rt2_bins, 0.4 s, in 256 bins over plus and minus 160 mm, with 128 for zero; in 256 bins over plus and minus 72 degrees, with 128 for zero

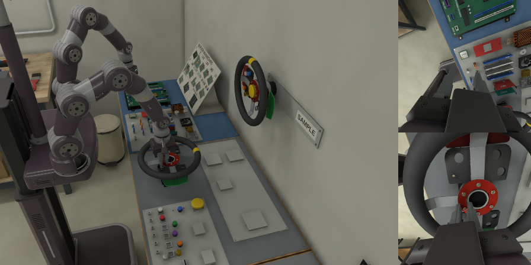R 412 -112 966, 0 0 -100, 99 11 0, 15. L 333 393 1063, 1 0 -100, 87 -50 1, 46. Base. Camera 247 -1178 1951, 23 76 -61, 96 -28 2

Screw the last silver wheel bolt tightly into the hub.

0 128 128 128 128 129 219 213 128 128 128 128 128 128 130 128 128 128
